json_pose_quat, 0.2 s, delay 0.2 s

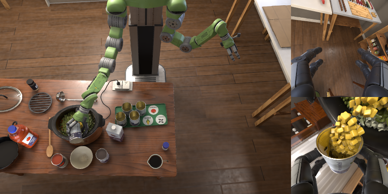R 826 -455 248, 73 -41 -55, -13 70 -70, 62, tips 19 -38 146, 18 40 147, -18 42 146, -18 -40 146. L 282 625 303, 38 60 -70, 92 -17 35, 91, tips 18 54 146, 18 -53 147, -18 -54 147, -18 54 146. Base. Camera 1233 -35 1551, -45 1 -90, 2 100 1
{"right": {"position": [0.826, -0.455, 0.248], "rotation": [0.348, -0.207, 0.855, -0.324], "gripper": 0.062, "thumb": [0.019, -0.038, 0.146], "index": [0.018, 0.040, 0.147], "middle": [-0.018, 0.042, 0.146], "ring": [-0.018, -0.040, 0.146]}, "left": {"position": [0.282, 0.625, 0.303], "rotation": [0.096, -0.667, -0.638, -0.373], "gripper": 0.091, "thumb": [0.018, 0.054, 0.146], "index": [0.018, -0.053, 0.147], "middle": [-0.018, -0.054, 0.147], "ring": [-0.018, 0.054, 0.146]}, "base": [0.000, 0.000, 0.000]}

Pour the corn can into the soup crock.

{"right": {"position": [0.812, -0.470, 0.257], "rotation": [0.474, -0.086, 0.809, -0.337], "gripper": 0.047, "thumb": [0.019, -0.021, 0.143], "index": [0.018, 0.012, 0.141], "middle": [-0.018, 0.014, 0.141], "ring": [-0.018, -0.014, 0.141]}, "left": {"position": [0.281, 0.626, 0.303], "gripper": 0.090, "middle": [-0.018, -0.054, 0.146]}}
